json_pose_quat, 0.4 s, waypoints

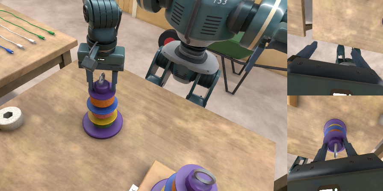R 501 -113 185, 2 0 -100, 56 -83 1, 53. L 303 280 303, 0 0 -100, 0 -100 0, 110. Base. Camera 814 147 567, -65 -27 -71, -50 86 14
{"right": {"position": [0.501, -0.113, 0.185], "rotation": [0.003, 0.956, 0.294, 0.008], "gripper": 0.053}, "left": {"position": [0.303, 0.280, 0.303], "rotation": [0.000, 1.000, 0.000, 0.000], "gripper": 0.110}, "base": [0.000, 0.000, 0.000]}

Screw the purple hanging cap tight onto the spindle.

{"right": {"position": [0.500, -0.113, 0.185], "rotation": [0.005, 0.744, 0.668, 0.006]}}
